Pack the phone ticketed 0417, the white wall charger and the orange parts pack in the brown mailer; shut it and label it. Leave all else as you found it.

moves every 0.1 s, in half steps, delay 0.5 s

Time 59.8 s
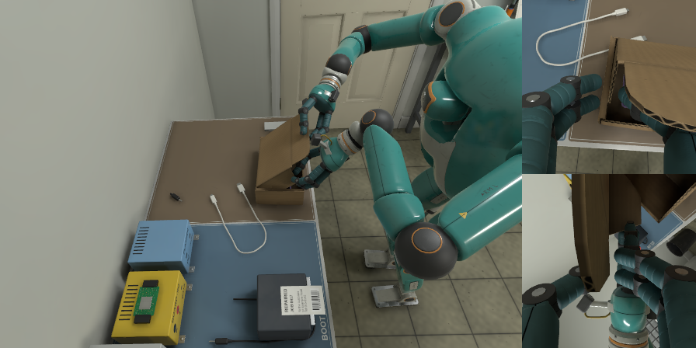C550 R529644408455532417564577495009t500486646i512512646m488512647e590640522 L525659382432573499499500600024t500522645i512481646m488479647e569620306

R518528499503500530500t500517493i500490495m500490495 L379488515499540494500
R520532499502500533500t500525487i500484491m500484491 L383498545497542495500
R520536499503500535500t500524487i500484491m500484491e559562487 L395510570495544496500
R518536499502500538500t500524487i500483491m500483491e562564480 L409522592495544496500
R515534499502500538500e559554482 L423530603494540494500
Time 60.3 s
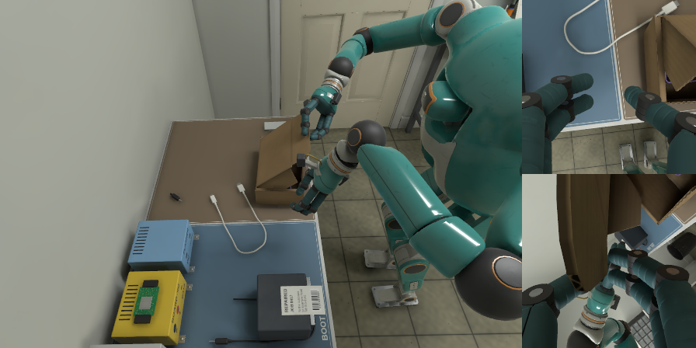C550 R531646408452528417556583495004t500485646i512507647m488506647e595646522 L516657362453588509523502597029t500524645i512477646m488477647e578609292

R512528501502502533500e548540483 L444540607494534494500
R507520501502502529500i500482491m500484492e536528487 L465550608494528494500
R504514500503500526500e527518490 L483558600497522495500
R502510499503500523500e519512492 L496558586497516495500
R500508500503500526500e512508493 L506552554496510497500
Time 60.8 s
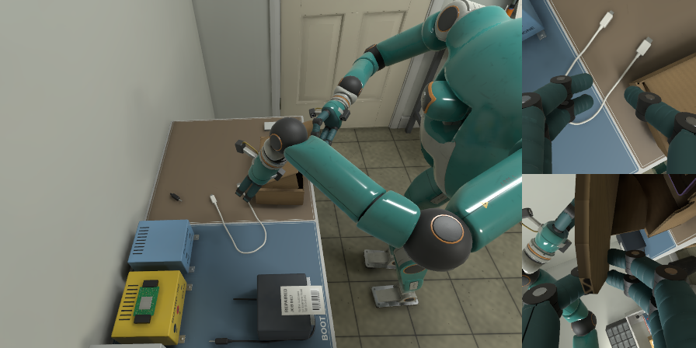C550 R536655407446513417527596498000t500490645i512505645m488503645e609661518 L487659379465591524558501581029t500524645i512477646m488477647e561611318

R500508500502500529500e507506496 L515546524
R493502499502500538500t500524486i500481489m500487492 L518538504
R486496499505498547500e479492500 L516530500
R476486502505498552500e459480504 L509516500
R468482504504500550500i500477488m500489494e447472503
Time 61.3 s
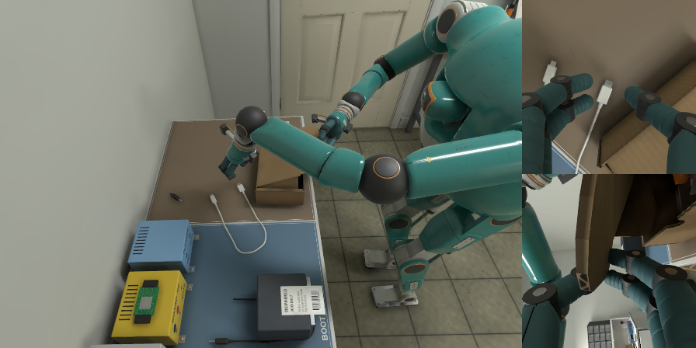C550 R537659407443500418501600500000t500489645i512505646m488502645e616666515 L481672404476593527575500567029t500524645i512477646m488477647e556615346

R462478505507504537500e449474502
R457474505511506524500e458476502 Lt500502501
R459478504515508515500e469482501
R460482506515508510500 Lt500503501
R466492505514508513500
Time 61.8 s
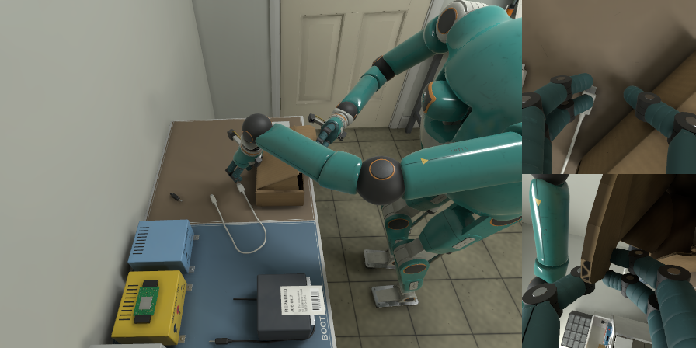C550 R534657407447481417463593502000t500489645i512507646m488500644e609663515 L484679405476593527575501566028t500523645i512477646m488477647e557619344

R471500504512510514500
R481502503509508509500
R490500503504504500500t500518491i500483492m500491496
R501492502494498476500t500506498i500494498m500496499
R510482501485494451500t500499500i500501500m500500499
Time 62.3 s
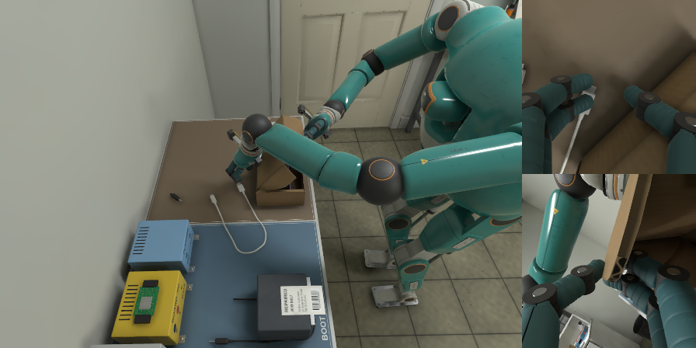C550 R524651408447479418447583513000t500490645i512507646m488501644e601658515 L484679405476593527575500566030t500524646i512477646m488477647e556619344

R513474502477492433500t500498500i500502500m500501500
R516470500474494423500t500497499i500504499m500503499 L504506498499502503500
R525468500481496422500t500497499i500505500m500504500e538550461 L502506499
R535466506488498427500t500488500i500514500m500517501e528542460 Lt500501499
R547460511494502435500t500480500i500517501m500522502e512524471 Lt500500499
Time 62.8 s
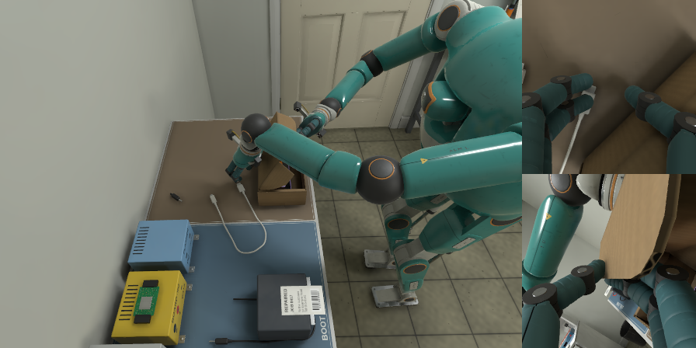C550 R522650408444484418452586515000t500489645i512507646m488502645e602659515 L484679405477594527575499567030t500524646i512477646m488477647e556619344

R552456508496502443500t500486501
R525438496499504460500t500495500i500509500 Lt500499500
R489424483501506472500i500504500m500505500
R459428483502508474500t500502500
R443444492504508473500
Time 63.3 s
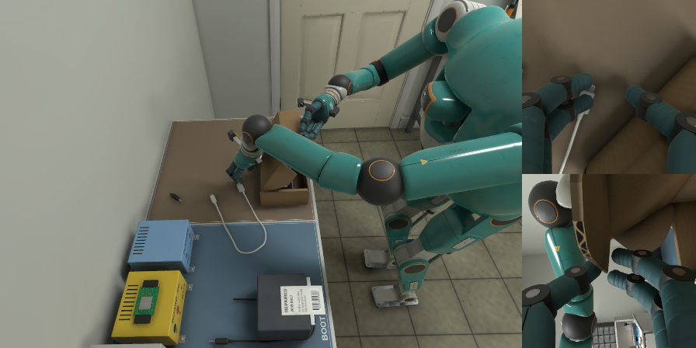C550 R529642409445508417518598498016t500480645i512515646m488511645e609668507 L484680405476593527575500566031t500525646i512477646m488477647e557619344

R446476497503506480500m500501500
R457502500502504487500
R477512499501502493500
R491504500
R498502501
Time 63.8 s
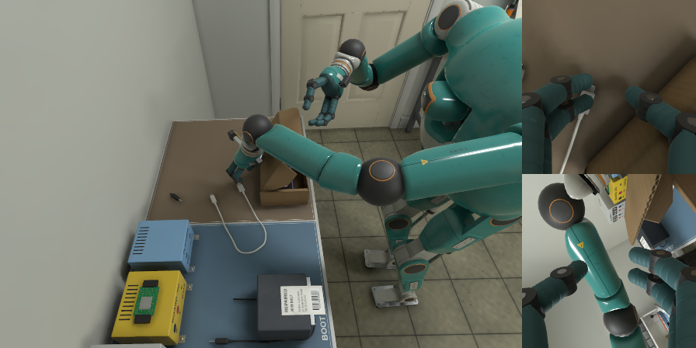C550 R529625407446527420550587496039t500471645i512527647m488527646e589660498 L484680405476593527575500566030t500524645i512477646m488477647e557619344

hold
R503504501
R512514501500494500500 L503500501
R519530501500488500500 L504502500
R519542501500488500500 L506502499
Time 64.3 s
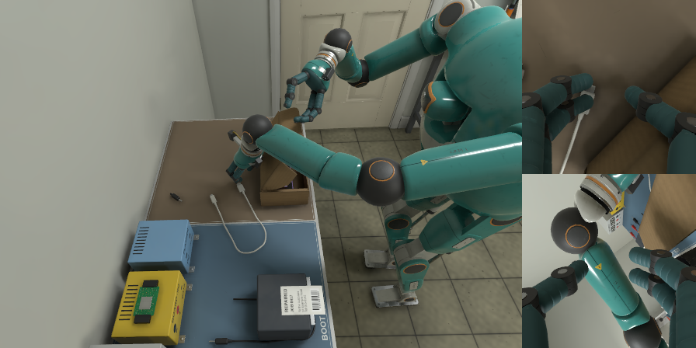C550 R521624407447532422557582495039t500471645i512527647m488527646e585657496 L484680405476593527575500566030t500524645i512477646m488477647e557619344

R516550500500492500500 L509502500
R509552500
R502554499501498497500 L505502502
R497556499501500490500i500501500
R495556498500500479500 L503502501
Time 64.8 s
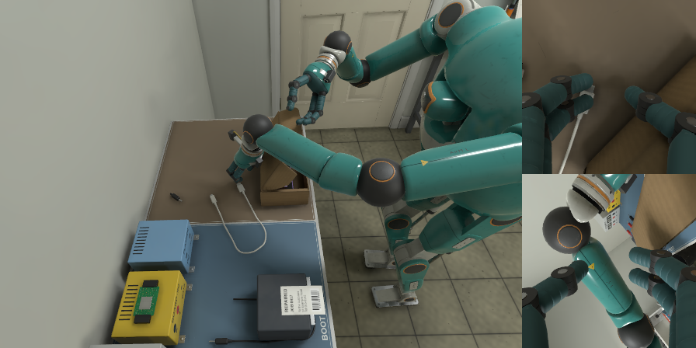C550 R524629407451533419557582498039t500471645i512527647m488527646e589660499 L484680405476593527575500566030t500524645i512477646m488477647e557620343

R488554499499500460500i500505501 Lt500501501
R479552500500500441500i500507501
R472548499502500424500i500507501
R469556501504500414500i500502500 Lt500502500
R471558502504502427500t500500501i500499500
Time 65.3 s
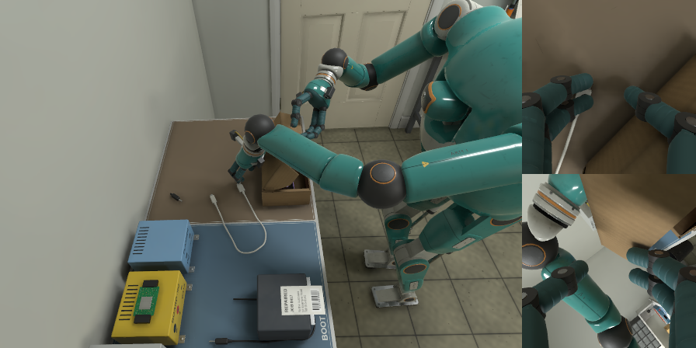C550 R525643407455535418561579500037t500471645i512523645m488527646e596665499 L486680405476593527575500566029t500523645i512477646m488477647e557620342

R487538500500500454500 Lt500503500
R503530501499500478500t500499501
R507524501502500495500
R509522500502500504500
R509520500499500507500t500499500
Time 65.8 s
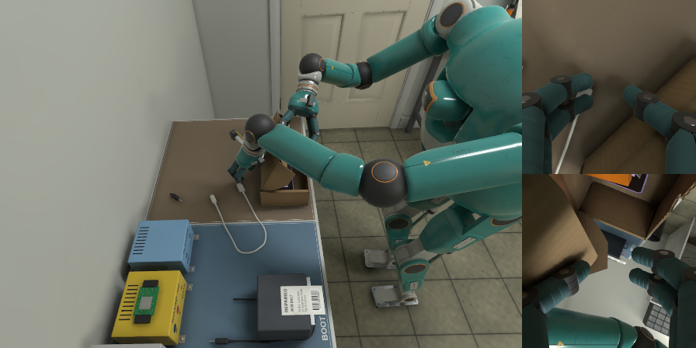C550 R520656407483554418595530500039t500473645i512529646m488527646e584658494 L485680405477594527575499567029t500523646i512477646m488477647e557620342

R509516500499500498500
R509508500500500484500
R509506500500500470500
R509508500499498464500 L499498503t500501499
R509510500500498462500 L491488500
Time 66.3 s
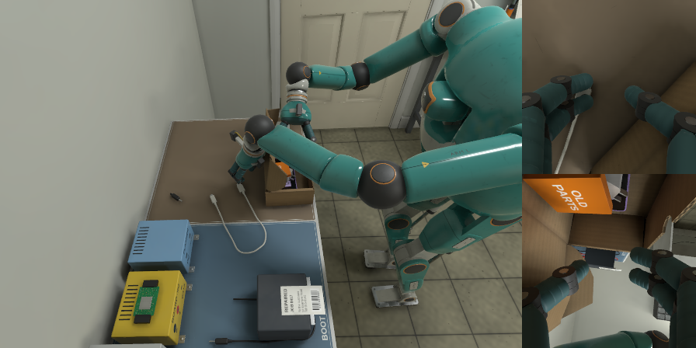C550 R521663407489556418598519500039t500472646i512528646m488527646e586660494 L486680405477593527575500566030t500524646i512477646m488477647e557620342

R508514498501500463500 L483474498t500498499i500502500m500502500
R505514497500500470500 L483452482t500494499i500503500m500503499
R502512499499498478500 L492438464504498500500t500487497i500508498m500509498
R500506500500498487500 L517452439517490502500t500499500i500501500m500502500
R502506499501500493500 L543482420528482501500t500493498i500507498m500507498
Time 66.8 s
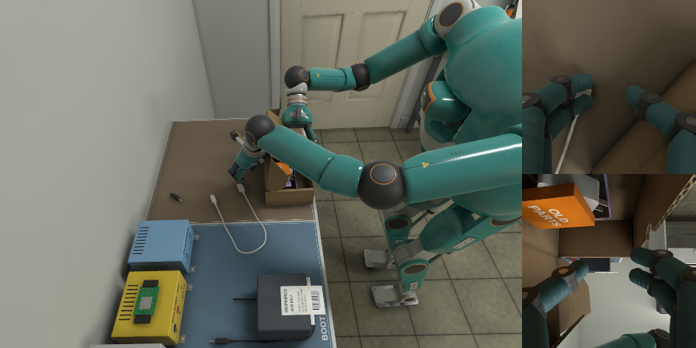C550 R524666407501557418600498500040t500471646i512528646m488527646e584658492 L485680405476593527575500566031t500525645i512477646m488477647e557619342

R500494500 L561500406538476500500t500505502i500497501m500496501
R499476503 L571502400549468499500
R499460512e493490504 L577504399556460495500
R501452522 L578504404557456492500t500504501i500498501
R500460521 L572504411555452488500
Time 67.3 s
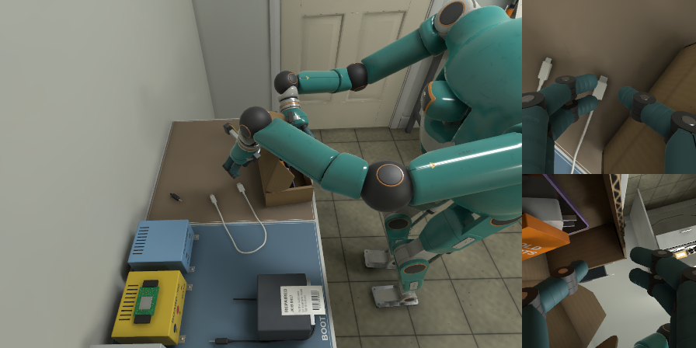C550 R525669407513555418597477501040t500471646i512528646m488527646e581657490 L486668396474591533572496570019t500518644i512481645m488482646e560617324

R501482511 L567506418553450485500t500501500
L562506421550446482500
L559506423547444482500
L554506428541444483500
L550504432535446481500e595494469
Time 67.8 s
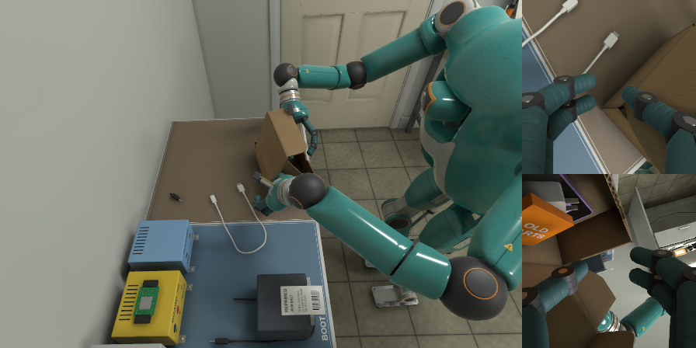C550 R525660410513555418597477500040t500471646i512528646m488527646e580654492 L505668370460569560543457579025t500522645i512479646m488479646e590626286

L547502436533446482500e602532483
L548506433529444482500e611566499
L547506427527440483500e615582515
L546500412523436483500e614584530
L548502399520434482500e605574539
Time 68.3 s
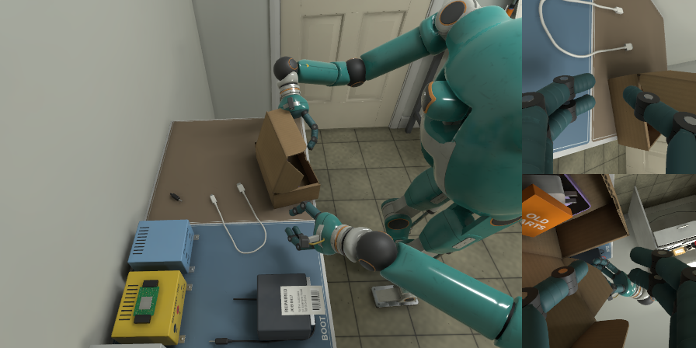C550 R526659411514555418597476500040t500471646i512528646m488527646e580654492 L521668349437551559496422563026t500522645i512479647m488479646e619623271

L546506391515440485500e590546533
L537502396510452490500e570518521
L524502419506470494500e545496508
L513502448501488497500e526486497
L506502474e512490498
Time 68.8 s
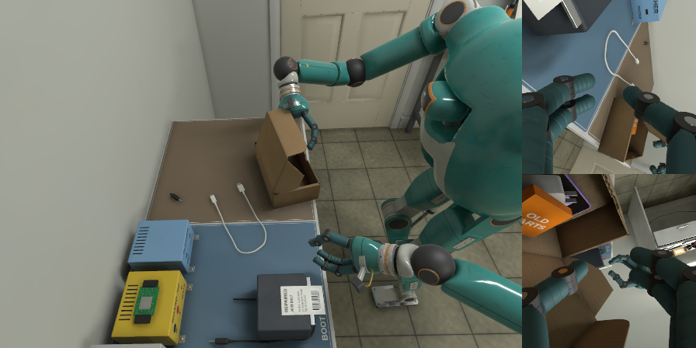C550 R526659411514555418597476500040t500471646i512528646m488527646e580654492 L533668328420550532457414528026t500522645i512479647m488479646e649641275

Le503498501
hold
hold
hold
hold
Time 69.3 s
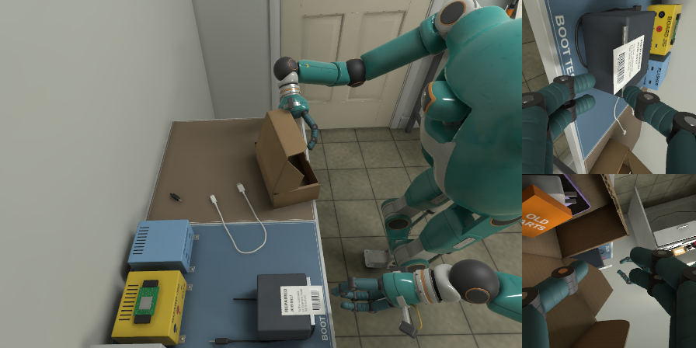C550 R526659411514555418597476500040t500471646i512528646m488527646e580654492 L541668306417554511446416508026t500522645i512479647m488479646e661641277

R509500509t500492499i500508500m500509500 L495492512494506501500t500507500i500493500m500493500
R523502522 L488480525487514500500
R538504536t500493500 L483470541473528501500
R546504548 L478464553462540502500e442436463
R539498572499496507500 L477468558457548505500e434420463
R525486598499494514500 L476474556455552506500e433412468
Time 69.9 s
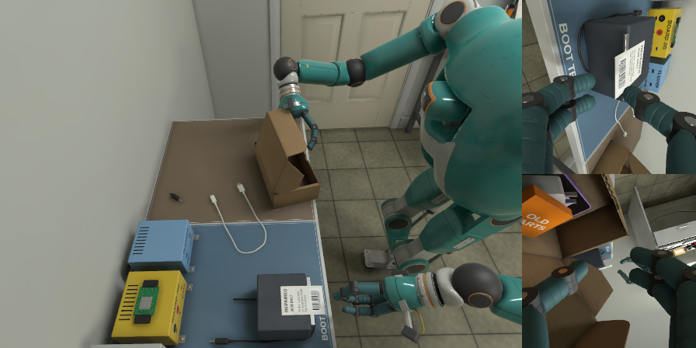C550 R526659411514555418597476500040t500471646i512528646m488527646e580654493 L541668306417554511446416508026t500522645i512479647m488479646e660640277

R508472612500492521500 L477480554457552509500e435410476
R491458614501490527500 L478482548458554511500e438412486
R472450604500488530500 L480490547459556513500e441412491
R451438590498486535500 L479488545461556516500
R427450567498486535500 L481496544462554518500
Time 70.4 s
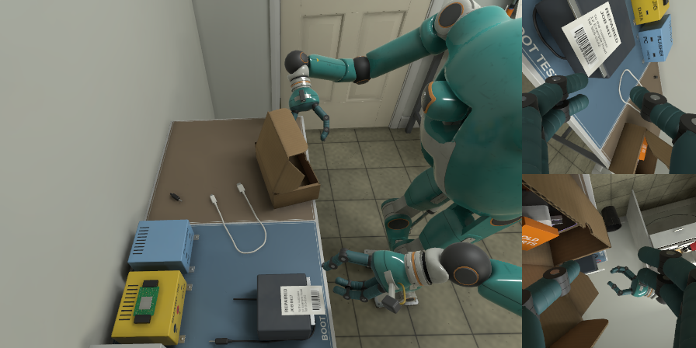C550 R535659425512556418598480501056t500463646i512535646m488536646e591657506 L536661319420557521459424550040t500529645i512472647m488472646e645623268

R405450542498488535500 L480488543463554520500
R393484508501488531500e433452456 L482496539466556521500
R389510480500490530500e433460439 L482496539467556522500
R399534459500492525500e442470434 L483498541468556524500
R414550453501496518500e451480438 L484500543469556526500
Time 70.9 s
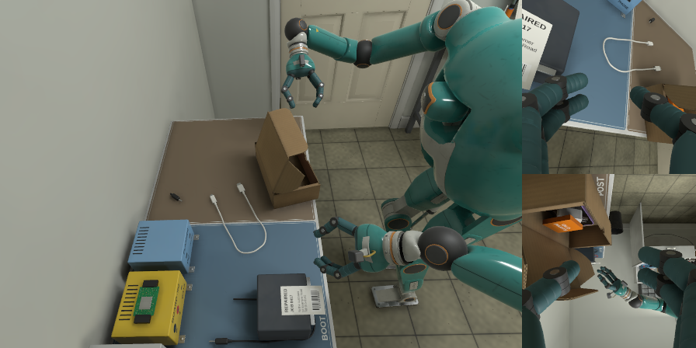C550 R528646453505557418599508512056t500463646i512536646m488536646e589646516 L530657333428558538504449586040t500529645i512472647m488472646e628602267

R438544461501498511500 L483498545470556530500
R461532473 L483496548471556531500
R481518485 L481496549472556533500
L478496553473556535500
R499502498501500502500 L477494558477552533500
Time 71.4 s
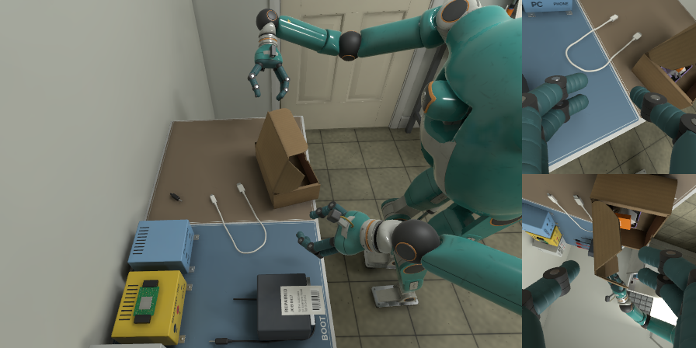C550 R500646451498557418592534521056t500463646i512536646m488536646e572636502 L525656344439558553555484582040t500529645i512472647m488472646e617600269

L474492562480546531500
L478494553486530521500
L484496538494514510500
L491496521498506505500
hold
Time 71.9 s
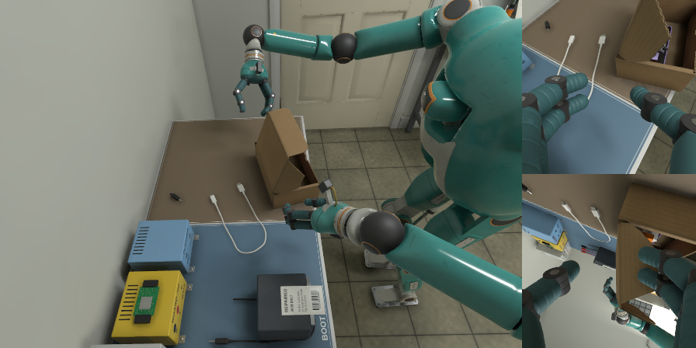C550 R493651446496557418590537522056t500463646i512536646m488536646e569634497 L520655358452557566587523543040t500529645i512472647m488472646e605613274

hold
hold
R501498488 L497498511
R502498474 L493498524
R504498461 L490498533
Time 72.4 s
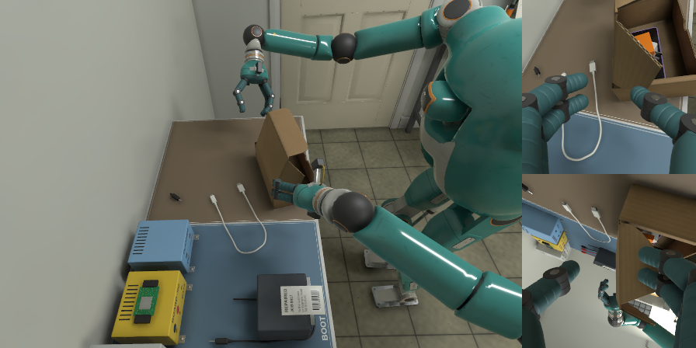C550 R493651446496557418590538522056t500463646i512536646m488536646e569634497 L515653368458557571590538523040t500529645i512472647m488472646e597619279

R508500459 L492500536
R512502471 L500500530
R512504484 L506502520
R514504488 L508504519
R517504484 L506504520
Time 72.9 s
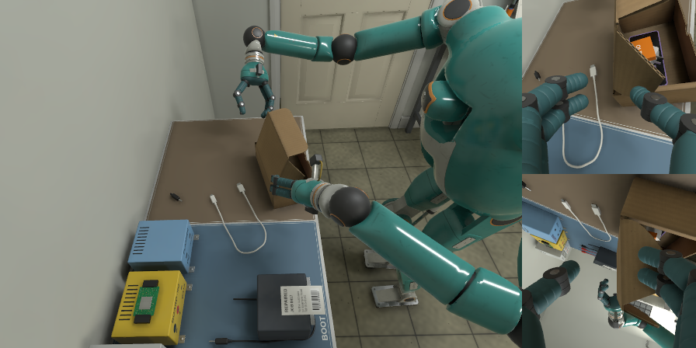C550 R493651441496557418590538522056t500463646i512536646m488536646e569635496 L514653373458557571590538523040t500529645i512472647m488472646e594620281

R514502483m500502501 L503504519
R509502484 L501502518499498498500
R508502485 L501502515t500502501
R507504487m500503501 L502502512
R512510493 L507508510
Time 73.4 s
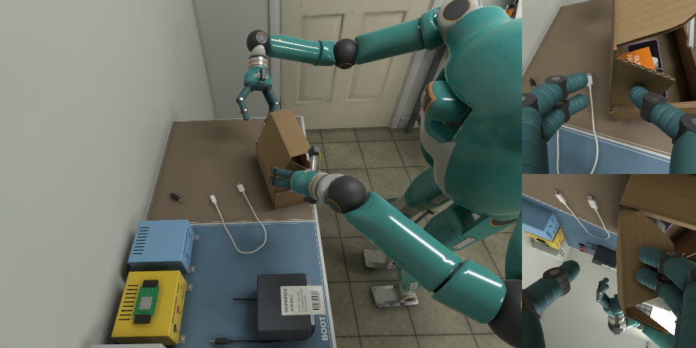C550 R497652436496557418590538522055t500463646i512536646m488535646e570639496 L515654379458557571590538523039t500528645i512472647m488472646e591621283

R517516498m500504501 L513514507
R520522503m500505501 L516522505
R518524504m500505501 L518524504
R514522506 L514520501t500499500
R510516506m500504501 L511516499
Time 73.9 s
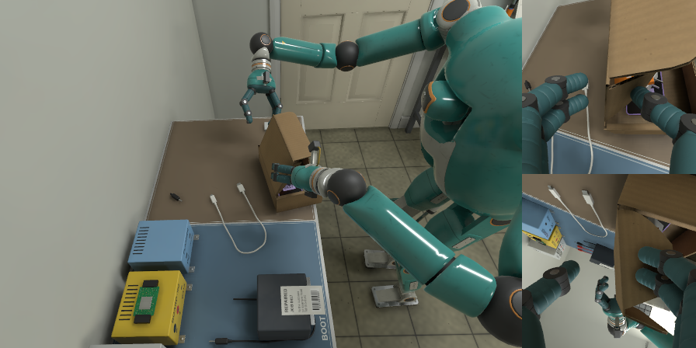C550 R499652434497557418590538522055t500462646i512536646m488534646e572641496 L516655382458558570590537523041t500530646i512472647m488472646e590622285

R502508508 L508510493500500500500
R497500511 L504504486m500503500
R492494515m500501500 L501496481e509482488
R491494521m500498499 L502496478i500501500m500504500
R490494528m500497499e494492501 L504494473t500499500
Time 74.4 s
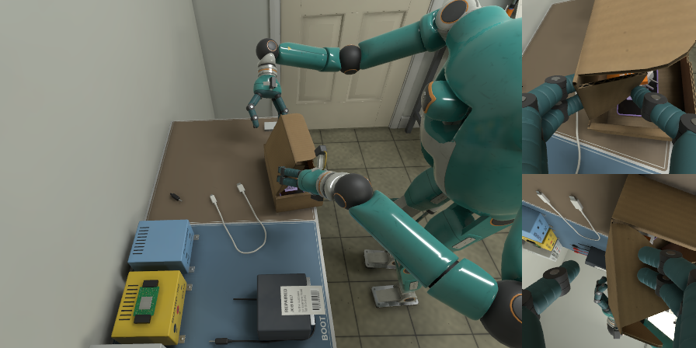C550 R503658435496557418590538522056t500462646i512536646m488536647e576646498 L520659383458557570590538523042t500530646i512471647m488470647e592624284

R489496531 L505494468t500498499m500501500
R493498520 L504496478
Lt500497499m500499500
hold
hold
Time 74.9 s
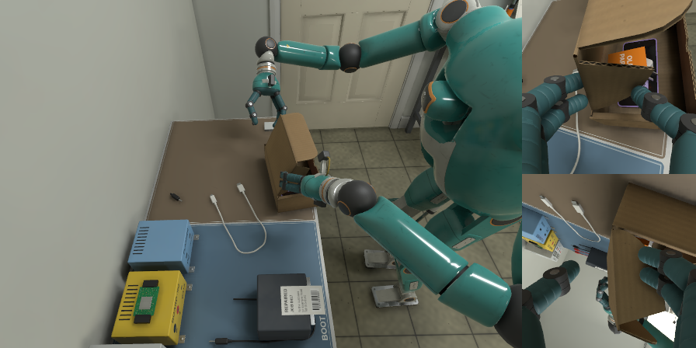C550 R501657440496557418590537522057t500462646i512536646m488537647e575644499 L521659378458557570590537523042t500531646i512470647m488473647e595621281

hold
R504492486t500504500i500496500m500496500 L496494500
R506482474t500505500i500495500m500495500 L491488500
R508478473t500505500m500495500 L488484507
R506482478t500506500i500495500m500495500 L487484514t500499500i500505500m500504500
R506490486t500502499i500499500m500499500 L490488519t500500501i500508500m500507500
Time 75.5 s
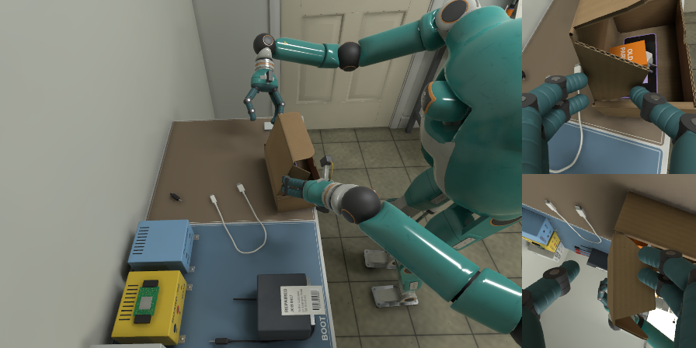C550 R501657442496557418590538522056t500462646i512536646m488537647e575643500 L522659375458557570590537523039t500529645i512472647m488472647e597620279

R506496490t500506498i500496499m500496499 L494492522t500497499i500503499m500503499
R506498490t500509498i500493499m500493499 L494496523t500492498i500504498m500503499
R506498490t500511497i500491498m500491498 L493496524t500491498i500504498m500502499
R505498488t500509498m500491499 L491496525t500491498i500507498m500503499
R503498489t500494502i500503501m500501501 L490498524t500491498i500509498m500503499
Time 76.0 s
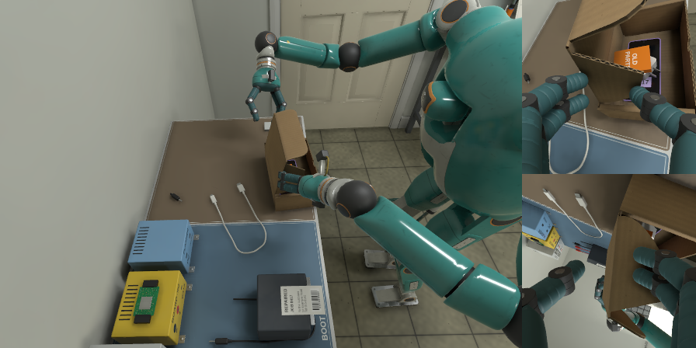C550 R502652437496557418590538522044t500469646i512530646m488530647e575643499 L519655377458557570590537523038t500529646i512473647m488475647e594619281

R503498489 L491498521t500491497i500511498m500503499
R504498491m500504502 L491498516t500491497
R504500491m500502501 L491498512
R503500489t500499500 L490498507
R502500492
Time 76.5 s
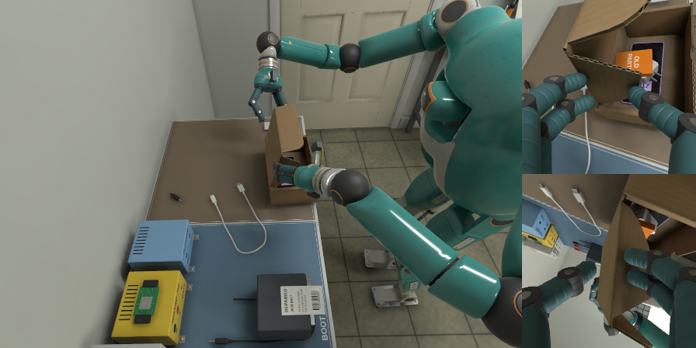C550 R504652435497557418590537522027t500479643i512522645m488525646e575644499 L517654383458557570590537523034t500527645i512470647m488479645e589621285

Rm500499500
hold
Rm500498499
R502500499t500503500i500498500 Lt500492498
R506500499t500504499m500496499 L498502496t500494499i500510498m500498501
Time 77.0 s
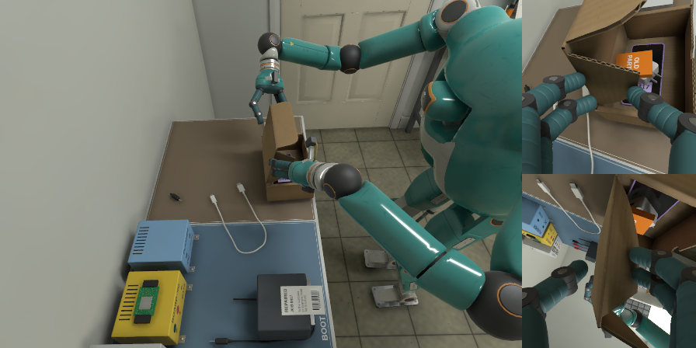C550 R505652433497557418590537522041t500471646i512527646m488530647e575645498 L514654386458557570590537523033t500526645i512470647m488481645e587622287

R510502501t500506498i500496499m500495499 L498506492t500499500i500506499m500495501
R513502502m500495499 L499510489499498503500t500501501i500504500m500493502
R512502501499500503500t500504499i500497499m500495499 L500510491498498505500t500502500i500504499
R513504500500500504500i500497500m500495499 L502508495499500510500t500501500i500504499
R514506501499500507500t500502500i500499500m500497499 L501508497499500514500
R516508500499500510500i500499500m500497500 L503508501499500519500i500501500
R516510500499500512500t500502500m500497500 L507510505500500521500
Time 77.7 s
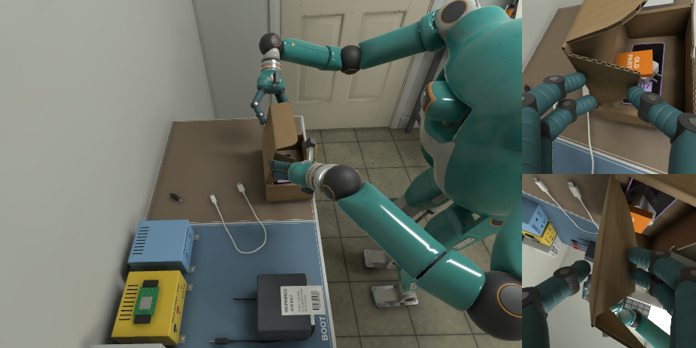C550 R506652433496557418590538522034t500475644i512525646m488527646e577646499 L514655385458557570590537523035t500526645i512470647m488478646e587623286

R518512499499500512500 L513512507498500522500i500499500
R518512499499500512500 L514514506498500522500t500499500
R516512500499500512500m500498500 L514512504499500519500
R512510501500500509500t500501500 L511510503500500516500
R507508501500500504500i500501501m500499500 L506508503501500511500t500499500
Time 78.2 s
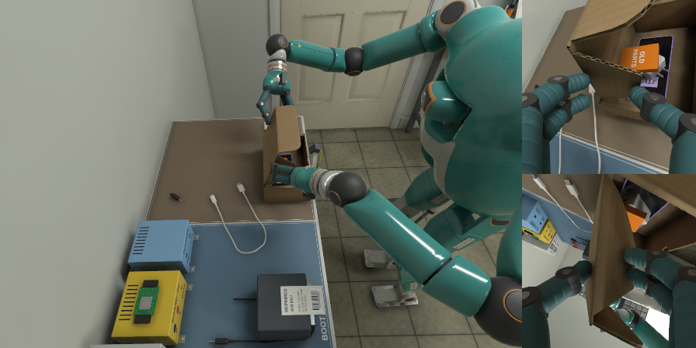C550 R510654433493556418587544522031t500476644i512522646m488525646e582650502 L514657384451552569584549523037t500528645i512474646m488474647e591626285

R504504500499500503500t500500501 L504504503500500504500
R502502499 Lt500499500i500501500
Ri500501500m500499500
Rm500500501
Lt500499500
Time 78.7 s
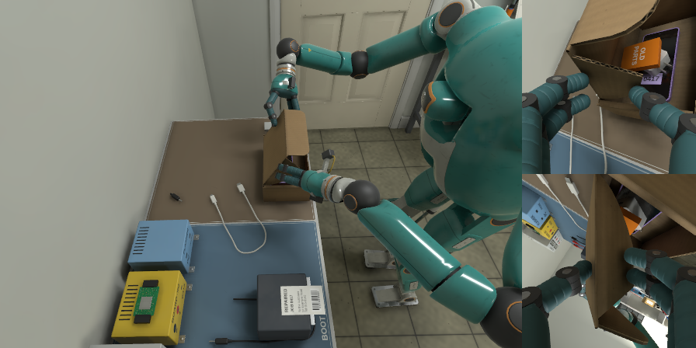C550 R514656433487555418582552522031t500476645i512522646m488525646e587654504 L518660385442544569575563522037t500528645i512473646m488474647e596633284

R500500500t500500499 L500500500
R500500509m500500499 L501500497
R501500518 L500500491i500504500m500503500
R501500527t500501500e506502506 L499500482t500496499i500503500m500503499
R500500530t500501500m500499500 L499498473t500492498i500505499m500507499
R501502531 L495496462499498498500t500487496i500508498m500509497
R501498536t500500499i500501500m500501501 L487492455499494494500t500485495i500511497m500511497
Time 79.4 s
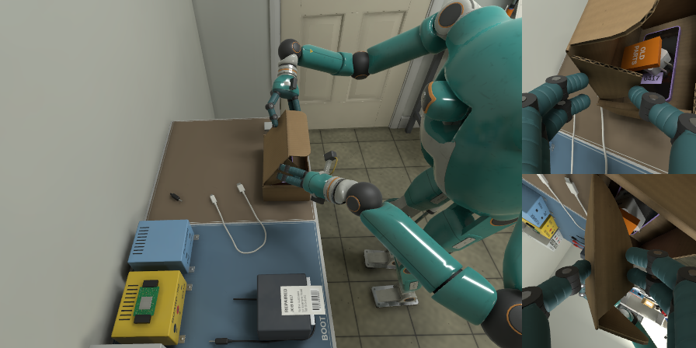C550 R514657433486555417582553522033t500474645i512524646m488525647e588655505 L518660385442543569574564522037t500528646i512473646m488474647e597633284

R502488542501502493500t500498500i500502500m500503500 L461490466495484478500t500504502i500499501m500497501
R501476545500504484500t500496500i500504500m500504500 L433488486488472461500
R497464533502508465500t500490500i500511500m500510499 L416486504485466451500e407476559
R496454518501510447500t500491500m500508500 L413490515485462447500t500504501
R498448505502514440500 L419500535485460447500
